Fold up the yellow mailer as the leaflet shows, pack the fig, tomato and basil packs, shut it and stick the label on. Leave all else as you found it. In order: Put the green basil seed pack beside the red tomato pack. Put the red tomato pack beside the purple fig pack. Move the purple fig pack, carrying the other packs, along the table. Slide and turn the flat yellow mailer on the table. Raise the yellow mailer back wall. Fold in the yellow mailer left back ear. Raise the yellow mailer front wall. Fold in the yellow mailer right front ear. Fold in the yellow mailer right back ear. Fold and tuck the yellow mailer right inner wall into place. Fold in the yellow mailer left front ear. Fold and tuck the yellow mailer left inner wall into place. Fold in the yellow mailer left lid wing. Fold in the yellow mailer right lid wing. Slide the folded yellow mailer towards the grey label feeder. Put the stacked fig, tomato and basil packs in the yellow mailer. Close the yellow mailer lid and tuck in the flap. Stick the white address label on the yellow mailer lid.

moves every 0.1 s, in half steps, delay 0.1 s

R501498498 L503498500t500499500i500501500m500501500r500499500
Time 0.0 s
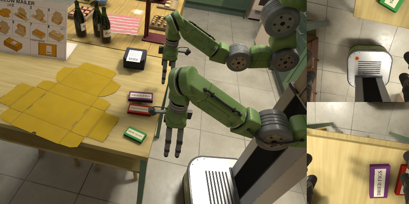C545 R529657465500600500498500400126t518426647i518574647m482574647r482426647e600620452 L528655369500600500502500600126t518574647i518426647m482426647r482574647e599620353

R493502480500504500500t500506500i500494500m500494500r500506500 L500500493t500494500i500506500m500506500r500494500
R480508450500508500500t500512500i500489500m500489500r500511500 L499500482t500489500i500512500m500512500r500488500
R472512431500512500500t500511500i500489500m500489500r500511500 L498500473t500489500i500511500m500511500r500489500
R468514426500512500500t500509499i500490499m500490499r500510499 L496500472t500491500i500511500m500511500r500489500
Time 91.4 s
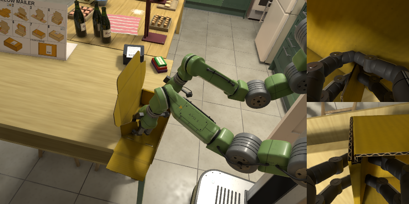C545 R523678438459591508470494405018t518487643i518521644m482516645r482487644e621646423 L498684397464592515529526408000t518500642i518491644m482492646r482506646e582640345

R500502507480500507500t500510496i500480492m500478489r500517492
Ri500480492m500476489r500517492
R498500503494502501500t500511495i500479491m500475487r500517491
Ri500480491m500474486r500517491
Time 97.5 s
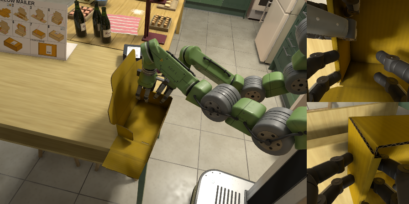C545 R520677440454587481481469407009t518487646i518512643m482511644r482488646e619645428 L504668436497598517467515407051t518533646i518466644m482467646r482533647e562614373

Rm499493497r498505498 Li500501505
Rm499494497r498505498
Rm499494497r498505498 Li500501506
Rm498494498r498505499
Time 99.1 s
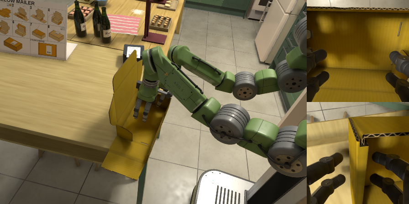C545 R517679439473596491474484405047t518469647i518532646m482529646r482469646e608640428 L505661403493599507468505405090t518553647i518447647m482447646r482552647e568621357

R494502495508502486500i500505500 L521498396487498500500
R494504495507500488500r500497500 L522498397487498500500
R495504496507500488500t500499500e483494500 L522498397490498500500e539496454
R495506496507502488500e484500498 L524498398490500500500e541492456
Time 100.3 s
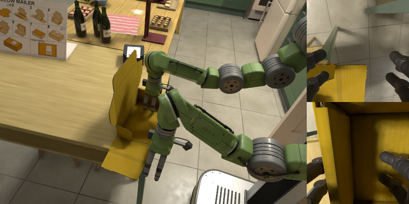C545 R513684437503600506469507405063t518460647i518540647m482539647r482460647e588630426 L516668347492598485470483406090t518553646i518447647m482447646r482553647e591629333

R510532500 L482558517494500498500
R512540501 L470544523494500498500
R512542501i500502501m500504501 L454524531498500499500
Ri500503502 L445508536501500498500
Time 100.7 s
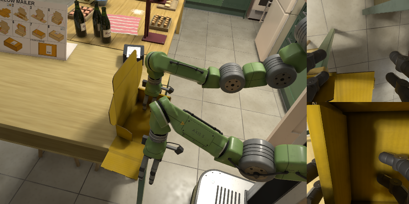C545 R513684437500600504469504405061t518460647i518537645m482537645r482460647e588629426 L511680350494598480469479407090t518553647i518447647m482447646r482553647e586634336

Ri500504503m500506502 L446504542505500496500
Ri500505504m500507503 L453504550510500493500
Rm500508503 L465506556513500492500
Ri500506504 L478508563516498492500
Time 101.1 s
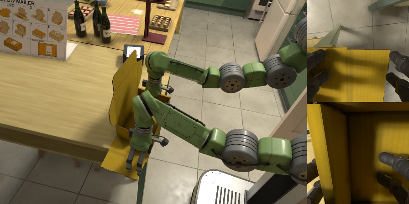C545 R513684437500600503469503405061t518460647i518538645m482537645r482460647e588629426 L501681360498599486468486406090t518553646i518447647m482447646r482553647e574631341

Rm500509503 L494508565516498492500
Ri500507504m500509503 L508506563513500492500
Rm500510503 L519506554509500494500
R512540501i500507503m500511502 L525504544506500495500
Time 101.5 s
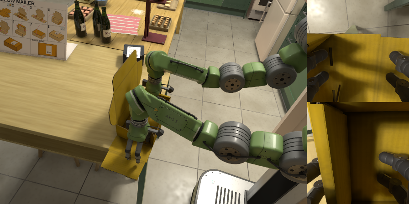C545 R513684437500600503469503405062t518460647i518538646m482537646r482460647e588629426 L501682373504600496468497405088t518553647i518448647m482447646r482553647e568627345

Ri500508503m500511502 L526504532504500495500i500498500
Rm500511502 L523502522i500498500
Rm500511502 L513500512i500498500
hold
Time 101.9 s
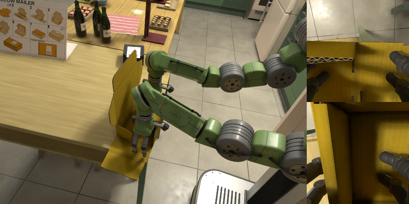C545 R513684437500600503469502405063t518460647i518539646m482538647r482460647e588629426 L506682380506600498469500405087t518553647i518450647m482447646r482553647e570627347

Ri500508503m500512502 Li500495499
L500502500i500494499
L497494500i500493499
Rm500513501 L493460500500502503500
Ri500508502 L486422499502502507500i500493499
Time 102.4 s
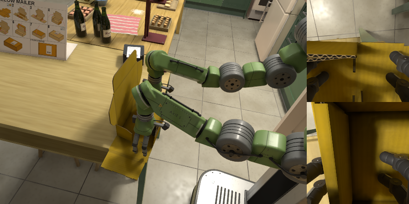C545 R513684437500600502470502405063t518460647i518539647m482538647r482460647e588629426 L506681380506600498469500405089t518553647i518448647m482447646r482553647e571627347

Rm500513501 L480408493503500510500
Ri500508502m500513501 L481418478500500513500
Rm500513501 L486450445499498522500i500501500
L489480414498498529500i500503500
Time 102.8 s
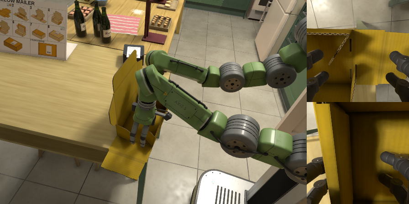C545 R513684438500600502469502405064t518460647i518540647m482540647r482460647e588629427 L503663376496600500469498405094t518553647i518443646m482447646r482553647e571620345

L491496398496498532500i500504500
L494504398495498534500
L503518402492496534500
Rm500513501 L513534410489492534500
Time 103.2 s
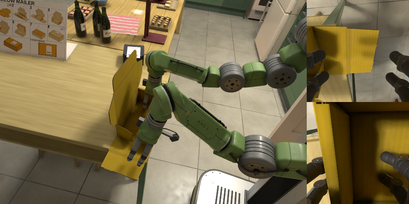C545 R513684437500600503469503405064t518460647i518540646m482539647r482460647e588629427 L502662355471596497472489405090t518553647i518446646m482447646r482553647e584630336

L523550420488490533500
Re504512491 L532560427486490532500e607558468
Rm500514500 L534568431484490531500
L527572440487490528500
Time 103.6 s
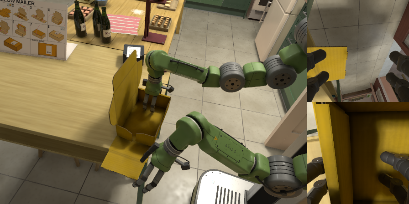C545 R513684437500600503469502405064t518460647i518540646m482540647r482460647e588629427 L507672337449585486483475405090t518553647i518447646m482447646r482553647e605643328

L511578466493494522500
L493584490500498517500
Rm500511501 L479576504503500512500
Rm500510501 L470564510507500510500
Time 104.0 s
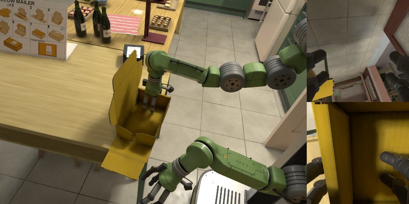C545 R513684437500600503469503405064t518460647i518540646m482543646r482460647e588629427 L509688330438576481491469405090t518553647i518447646m482447646r482553647e621648324

Rm500509501 L459544514507502510500
L458520513508504509500
Rm500508501 L469474504509506504500
L486434499508506499500
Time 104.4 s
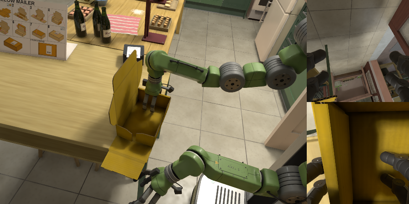C545 R513684437500600503469503405064t518460647i518540646m482543646r482460647e588629426 L502695332432572487491474404090t518553647i518447646m482447646r482553647e619651325

L494414511506506492500
Rm500507502 L498414526506506485500
L502418541507508480500
Rm500506502 L505426554508510476500
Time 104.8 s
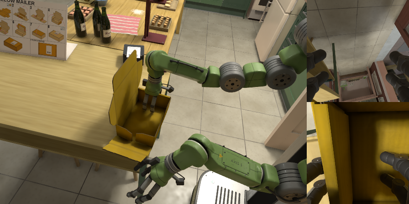C545 R513684437500600503469503405063t518460647i518540646m482542646r482460647e588629427 L502677335437577494484479403090t518553647i518447646m482447646r482553647e615648326

L508438566511510476500m500500501
L511450576513510480500
Ri500509503m500506502 L516464582516512485500
L518478579517512490500
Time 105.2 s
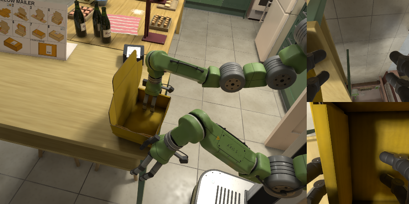C545 R513684437500600503469503405063t518460647i518539646m482542647r482460647e588629426 L505665350448585505474490404090t518553647i518447646m482448647r482553647e605643328

Ri500510502m500505501 L511490548
Ri500510502 L501498518505502496500m500498499
hold
Ri500510502
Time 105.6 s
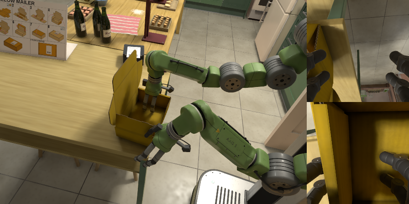C545 R513684437500600503469502405063t518460647i518539647m482542647r482460647e588629426 L507662358451586512470497404090t518553647i518447646m482448647r482553647e604641329

Ri500511502m500504501
hold
L495504504m500498499
Rm500503501 L494504505
L494504505m500498500
Lm500498500
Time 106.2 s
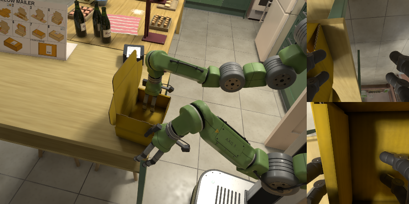C545 R513684437500600503469502405063t518460647i518539646m482542647r482460647e588629426 L507663359451586513470497405090t518553647i518447646m482447646r482553647e603641329

Ri500512502m500502501 Lm500498500
hold
L494502501498502499500
L482498504493512492500
Ri500513502m500501501 L468494506488522486500t500497500i500504501m500502500r500497500
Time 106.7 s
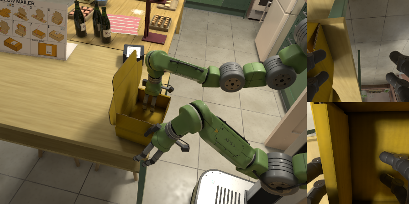C545 R513684437500600503469502405063t518460647i518539646m482542647r482460647e588629426 L507663359452586513470497405090t518553647i518447646m482446646r482553647e603641329

L460490510486524482500t500491500i500510501m500509500r500492500
L460490513487520478500t500488500i500513500m500512500r500488500
Rm500500501 L459490522489508472500i500512500m500512500r500488500
L460490527490498470500t500495500i500505500m500511500r500490500
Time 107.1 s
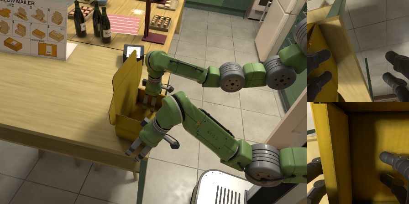C545 R513684437500600503469503405063t518460647i518539646m482542647r482460647e588629426 L500661360465593512454494411073t518545647i518455647m482454646r482545647e588635333

Ri500514502 L463492532491492468500t500497500i500505500m500505500r500495500
L471492538492488471500t500496500i500504500m500504500r500496500
Rm500499502 L491496548496484479500t500495500i500504500
L511500556498482489500i500505499m500506499r500494499
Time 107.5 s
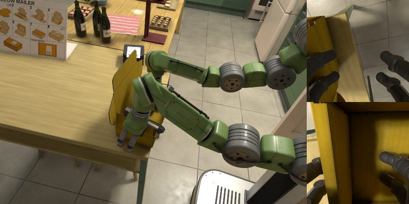C545 R513684437500600503470502405063t518460647i518539646m482541646r482460647e588629426 L493659367487599504457498410060t518539647i518463647m482464647r482537647e570622341

L520508557500486493500t500490498i500516497m500515497r500484497
Ri500515501m500499501 L518514553499490494500t500499500i500499500m500498500r500501500
L512522547499494494500m500492501
Ri500516501 L510530543t500504501i500487502m500488502
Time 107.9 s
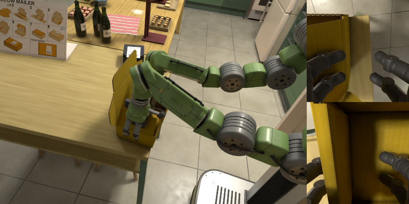C545 R513684437500600503470502405063t518460647i518539646m482541647r482460647e588629426 L497660378494600502467500406039t518531646i518475645m482474645r482527645e568617346

L508538533i500489501m500491501
Rm500498502 L505544524i500489501
L503548512i500490501
Ri500516502 L500548503i500492501m500502500
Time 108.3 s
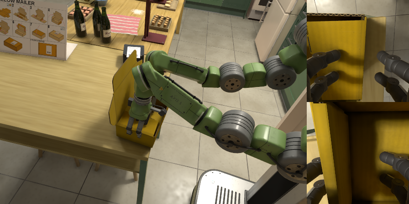C545 R513684437500600503470502405063t518460647i518539646m482541646r482460647e588629426 L499666385495600502468500405052t518535647i518466646m482462647r482535646e568620349

Ri500516502 L497530498i500495501m500503500
Ri500517502m500497502 L496512499i500498501m500503500
L497506500i500501501m500503500
Rm500496501 Li500503501
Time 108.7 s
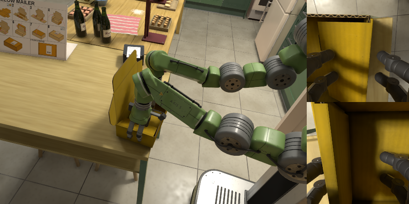C545 R513684437500600503470502405063t518460647i518540646m482542647r482460647e588629426 L499672386495600502468501405060t518535647i518458647m482462647r482535646e569622349

Lt500497500i500501500m500503500r500497500
Rm500495501 L499508502498500503500t500495500i500504499m500505500r500495500
L501510506498500506500t500495500i500505499m500505500
Rm500495501 L501510506498500506500t500495500i500505499m500505500r500495500
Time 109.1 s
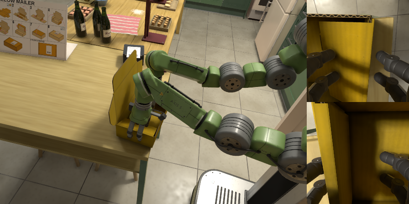C545 R513684437500600503470502405063t518460647i518539646m482542647r482460647e588629426 L499672386494600502468500405056t518532647i518460647m482465647r482533646e569623349

Ri500518501 L500510503498500506500t500495500i500505500m500505500r500495500
Rm500494501 L502512501500500507500t500495500i500505500m500505500r500495500
L502512501501500508500t500498500i500500501m500501500r500495500
L501512498500500510500t500494498i500507499m500507498r500493498
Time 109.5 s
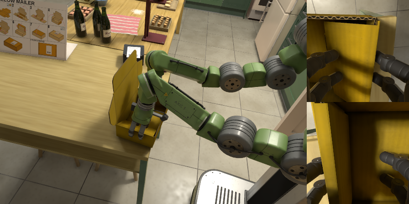C545 R513684437500600502470502405063t518460647i518539646m482541647r482460647e588629426 L500674387489599502468498405046t518527647i518465646m482470647r482527647e572625348

Rm500494501 L501512498500500510500t500493498i500509499m500508498r500492498
Ri500519501 L501514498503500510500
Rm500493501 L501514498503502510500i500509498m500505499r500492498
L502516497502502511500t500494498i500508498m500504499r500491498
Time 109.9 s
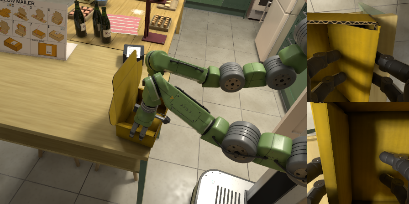C545 R513684437500600503470502405063t518460647i518539646m482541647r482460647e588629426 L500675386481598503469497405040t518524646i518468646m482476645r482524646e576629346

L502516497502500514500t500493498i500509498m500504499r500491498
Ri500520501 L502516497502500517500i500509499m500505499r500490498
L502514497502502517500t500491498i500512498m500510498r500488497
Re504512491 L502514497504502515500t500490498i500512497m500511497r500487496e530530483
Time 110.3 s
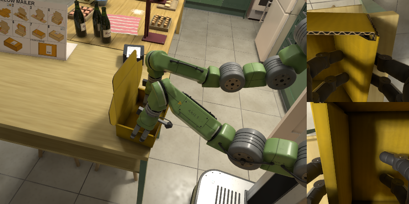C545 R513684437500600503470502405063t518460647i518539646m482541647r482460647e588629426 L500677385471596505469496405031t518520645i518473645m482480644r482520645e582634343

Rm500492501 L502514497503502512500t500490498i500512497m500510497r500486496
Ri500521501 L502512497503502512500m500509497r500486496
L501510498504500511500t500492497i500508498m500509497r500486495
L501510496506500505500t500492497i500510497m500511496r500485494
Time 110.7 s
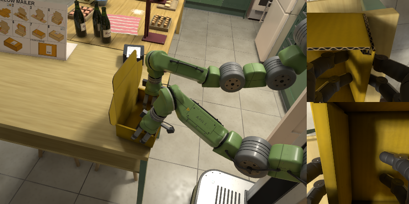C545 R513684437500600503470503405063t518460647i518539646m482541647r482460647e588629426 L500678384461592508468495405019t518515644i518480644m482485644r482516645e588639340

L499508494508500499500t500491497i500512497m500513495r500484494
Ri500521501m500491501 L498508493510500497500i500513496m500514493r500484493
L498506493511502496500t500491496i500515495m500516492r500484492
Ri500522501 L499506494514500495500t500490496i500516494m500518491r500483492
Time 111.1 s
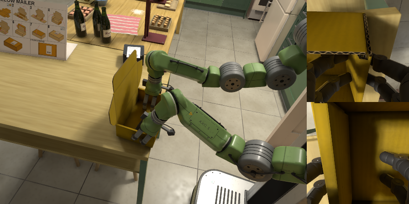C545 R513684437500600503470502405063t518460647i518539646m482541647r482460647e588629426 L500678383459590513469500405018t518514644i518480644m482485644r482514644e590640338

L498504496515500494500i500517494m500520490r500483492
Rm500490501 L498502496518500493500t500490496i500518493m500521489r500483492
Rm500490500 L498502496518500493500t501489495i500519492m500523488r500482491
Ri500522500 L500500497512500497500t501488495i500519492m500525487
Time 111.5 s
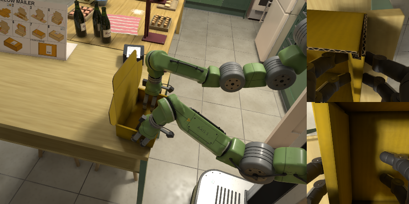C545 R513684437500600502470502405063t518460647i518539647m482541647r482460647e588629426 L500678383463590524468512406016t518513644i518481644m482484644r482512643e590640336

Rm500489500 Lt501487494i500520491m500526486r500482491
Li500521491m500528485r500481491
Ri500523500 Lt500486494i500521491m500528484r500480490
Lt500486494m500528483
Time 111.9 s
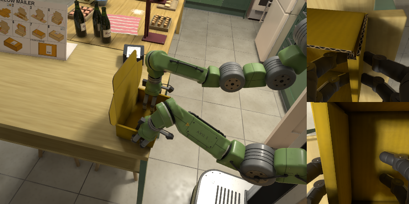C545 R513684437500600502470502405063t518460647i518539646m482541646r482460647e588629426 L500678383465589528468517407012t518512643i518484643m482485644r482511643e590640335

Rm500489500 L500500500t500485494r500479489
Ri500524500 Lt500486493i500512494m500526483r500479488
L500498500504498498500t500485493i500513494m500528483r500479488
Ri500525500 L500496500510498497500t500485492i500514493m500529481r500478487
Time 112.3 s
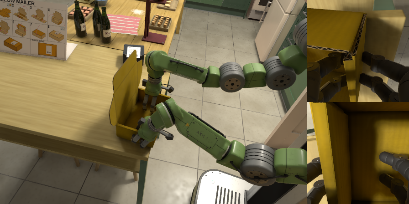C545 R513684437500600503471502404062t518460647i518539646m482541646r482460647e588629426 L500678383465589528468517407004t518510643i518490642m482489643r482508642e590640335

L500496500512498497500
L500494500512498497500
Ri500526500 L500492500515498496500
Rm500488501 L497492500515498496500m500530480r500479488
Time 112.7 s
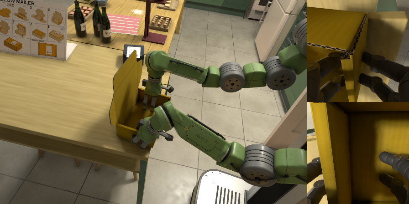C545 R513684437500600503471502404063t518460647i518539646m482541646r482460647e588629426 L500678382467588533469523408004t518510643i518490642m482488643r482508642e590640334

L497490500511498498500
Lm500532478
L498490503504498501500
Rm500488500
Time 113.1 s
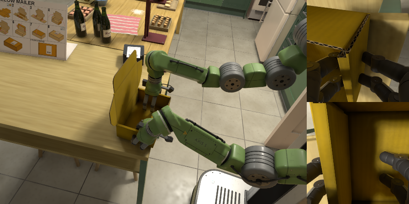C545 R513684437500600503471502404063t518460647i518539646m482541647r482460647e588629426 L500678382469587539469529409004t518511643i518490642m482487643r482507642e590640334

L499492502
hold
R510520500i500526500m500488500 Lt501489495i499508496m500526483r499485492
R507484500 Lt501492497i499503498m500523486r499489495
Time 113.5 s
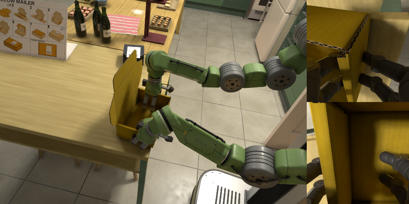C545 R513684437500600503471502404064t518460647i518540647m482539647r482460647e588629426 L500677382469587539469529410005t518511643i518490642m482487643r482507642e590640334

R502450497m500496500 Lt501494499i499500500m499520488r499492497
R495420496i500508499m500507500 Lt500496499i499500500m499518489r499494498
R494412491i500485500m500509500 Lt500499500i499503499m500517490
R490416483500500500500i500478500m500508500 Lt499500500i499502499m500516491r499494498
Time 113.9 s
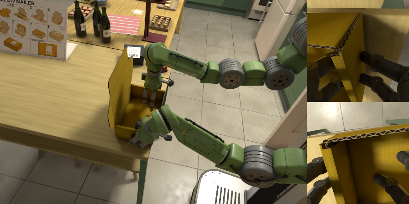C545 R512672437502600506469506405087t518460647i518563647m482534647r482460647e587624426 L499677383469586539470530410007t519509643i518486643m482488643r482509643e590640333

R479442464496498502500i500481500 Lm500515492r499495498
R466474439492498507500i500490500 Li499501499m500514492
R459494422491500508500 Lt501500500i499500500m500512494
R456500409488500509500t500510499i500495499m500492499r500511499 Lt501496498i500503498m500503498r499488495
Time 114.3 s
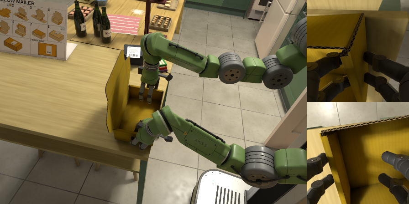C545 R507662429500600504470503405078t518448647i518542647m482540647r482453647e583615423 L499677381468587539470530409012t518515645i518487642m482495640r482517645e590640333

R456504399487500510500t500523500i500488499m500484498r500526498 Lt500490496m500498502r500482494
R454510391484500511500t500536500i500482497m500479496r500540497 Li500502499m500495503r500478493
R452516381480500510500t501541502 Lt500483494m500497502r500473492
R500502500500500500500m500492498 L498502499500500500500
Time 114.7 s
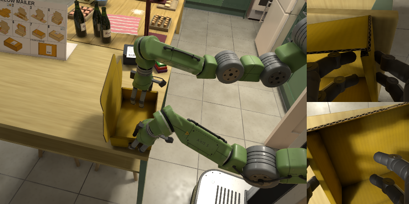C545 R498659416495600502470500404087t517425641i518527645m482522644r482433643e577611418 L499675379467587536471527408025t518531648i518490641m482494640r482537647e591640333

R511508516i500498500m500498500 Li500499500
hold
R496506472
hold
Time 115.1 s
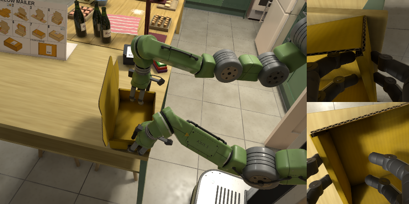C545 R498658419497600506471505404063t518444646i518523644m482518643r482453646e576610418 L498676376466588534473525407018t518523647i518489641m482494641r482530647e591640332

Rt501527499i500502500m500502500r500527496 Lt500483494i500501500m500501500r500471492
R506514479490500503500t501525499i500504501m500504501r500524497 L505498524t500481493i500503499m500502499r500469490
R512518487490498503500t501524499i500505501m500505501r500523497 L506498525503502500500m500503499r500468490
R520522497488498503500i500504501m500504501r500523498 L510498530500500500500
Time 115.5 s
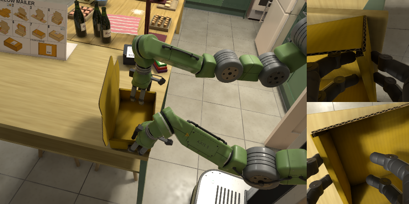C545 R499658420496600506472504404064t518445646i518526645m482521644r482454646e577610418 L498676376466588534473525407017t518523647i518490641m482495640r482530647e591640332

R528526506486500502500 L515498534497502500500
R533528510483502502500i500499500m500499500r500524497 L517496538497506500500
R533528510483504502500t500523499r500525497 L517496538494508501500
R533528510483506502500 L516496539493508502500
